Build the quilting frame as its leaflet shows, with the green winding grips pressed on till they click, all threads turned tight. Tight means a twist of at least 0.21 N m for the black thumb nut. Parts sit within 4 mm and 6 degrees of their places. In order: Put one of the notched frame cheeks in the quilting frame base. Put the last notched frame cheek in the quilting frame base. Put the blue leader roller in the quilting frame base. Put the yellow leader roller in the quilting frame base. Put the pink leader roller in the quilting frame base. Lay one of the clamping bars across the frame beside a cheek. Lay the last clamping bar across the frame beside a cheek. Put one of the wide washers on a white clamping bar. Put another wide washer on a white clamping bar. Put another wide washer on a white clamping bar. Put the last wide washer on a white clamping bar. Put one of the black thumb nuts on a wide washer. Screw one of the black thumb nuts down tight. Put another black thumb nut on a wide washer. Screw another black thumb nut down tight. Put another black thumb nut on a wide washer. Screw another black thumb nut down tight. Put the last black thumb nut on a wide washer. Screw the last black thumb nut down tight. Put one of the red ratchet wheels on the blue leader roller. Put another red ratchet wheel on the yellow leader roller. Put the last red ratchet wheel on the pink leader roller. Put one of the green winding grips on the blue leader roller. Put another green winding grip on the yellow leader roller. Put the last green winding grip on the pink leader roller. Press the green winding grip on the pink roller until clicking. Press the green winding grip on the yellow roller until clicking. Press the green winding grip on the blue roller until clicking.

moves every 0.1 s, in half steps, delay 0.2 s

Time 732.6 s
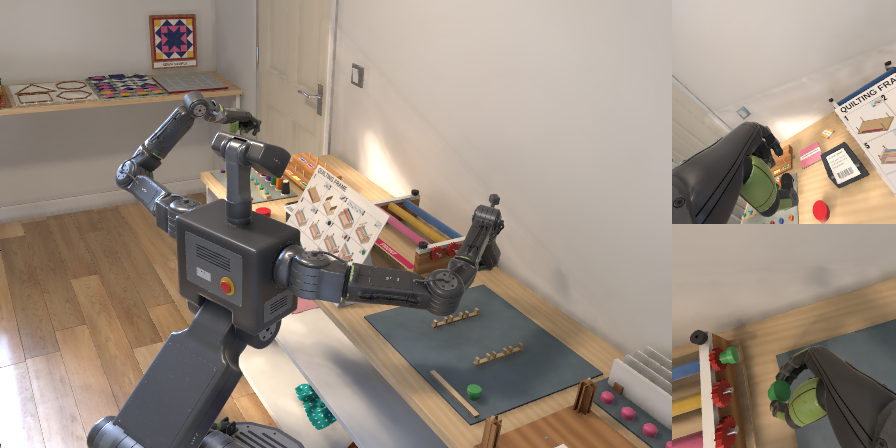C526 R612733683457570557583555495026t515526624i524567626m507567625r490543556l478541551e574708592 L439678765533591526428542444016t517474607i517431608m506456574r490460566l478461560e356700724

hold
hold
hold
hold
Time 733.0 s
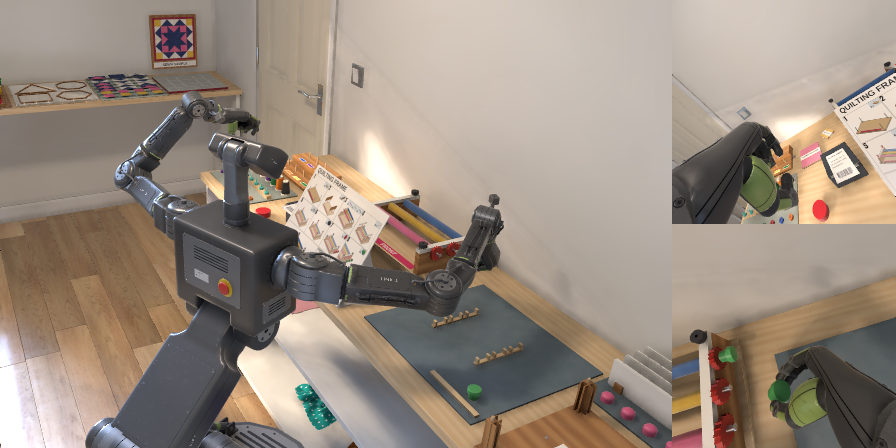C526 R612733682457570557583555495026t515526624i524567626m507567625r490543556l478541551e574708593 L439678765533591526428542444016t517474607i517431608m506456574r490460566l478461560e357700725

hold
R499502506509502506500
R501510516517506515500 L499498498
R501518521528508525500
